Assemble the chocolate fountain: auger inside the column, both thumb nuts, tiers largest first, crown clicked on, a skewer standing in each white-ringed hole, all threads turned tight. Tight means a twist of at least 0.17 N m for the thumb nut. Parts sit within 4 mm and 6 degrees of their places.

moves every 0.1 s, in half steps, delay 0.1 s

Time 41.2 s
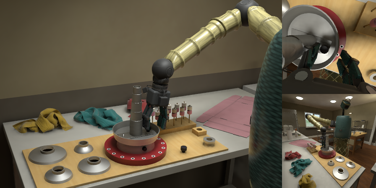C519 R519647585488599494588514545064e617540650

R508508501e504506502
R490504530
R477504553
R471502565
R473500563
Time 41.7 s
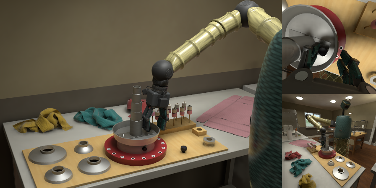C519 R516648592488599493588514546065e618541651

R480494543
R489486518
R502474499
R509468486503498500471
R508476464502484499500
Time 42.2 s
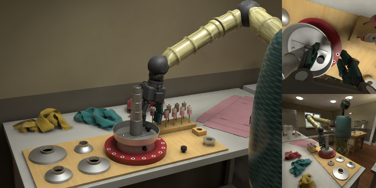C519 R515643596488599494588514546063e620539651

R500490447500472500466
R488504458500478500500
R483512481500490500500
R490520493
R496524498
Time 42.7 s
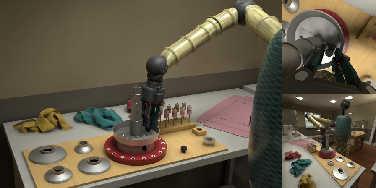C519 R513645588489599492580513559029e614539649

R500520500
R500512500
hold
hold
R502500499500500500486
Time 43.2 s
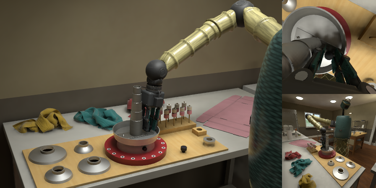C519 R513648588489599492580513559029e613541649

hold
hold
hold
R499498498500502500500
R499498498500514500500e501504502
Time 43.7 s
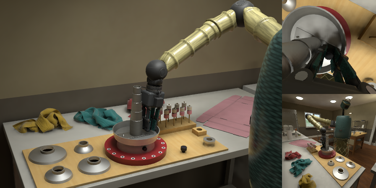C519 R513648588490599492580513559022e612540649

R499498498500526500490
R499498498500532500500
R499498498500534500500
R499498498498534501500
R499498498498532501500
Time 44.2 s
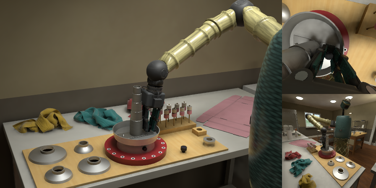C519 R513648588488599496593512536022e612540649

R499498498498522501500
hold
hold
R499498498498502501510
R499498498498502501506
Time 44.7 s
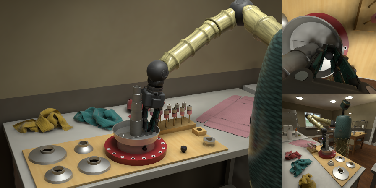C519 R513648588488599497595512528022e611539649

hold
hold
R502498499
R500486500500494500500
R501472502500488500500
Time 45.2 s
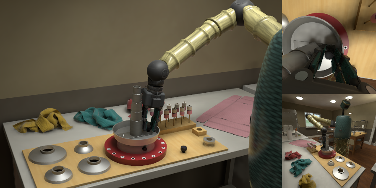C519 R513646588487599496595513529028e612539649

R511464504500490500500
R525460506
R550464502500498497500
R575476493501494494517
R588502480503490490500e550502510
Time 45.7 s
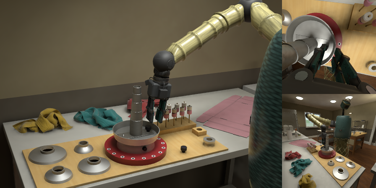C519 R524637589489599496593511535029e624535650

R591526468503488488500
R587544466505488486500
R577550469506488488500
R563548474504492492500
R550542480501494494500
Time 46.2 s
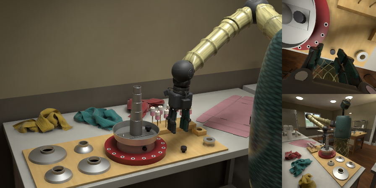C519 R546648581499600500590501544045e628538652

R532534489
R512526496
R500514497502500499500
hold
hold
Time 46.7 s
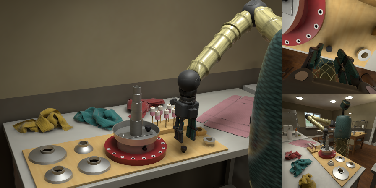C519 R550654580500600500589499546045e627540652

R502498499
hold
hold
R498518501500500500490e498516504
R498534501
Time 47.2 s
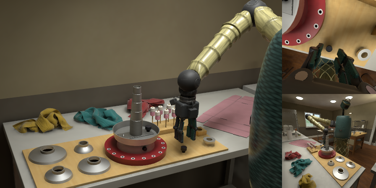C519 R550655580500600500589500546042e627541653

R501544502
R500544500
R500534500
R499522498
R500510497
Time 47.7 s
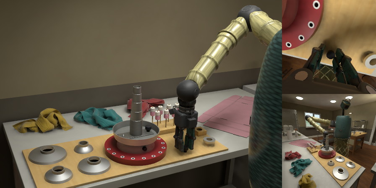C519 R550665580501600500589499546035e623546653

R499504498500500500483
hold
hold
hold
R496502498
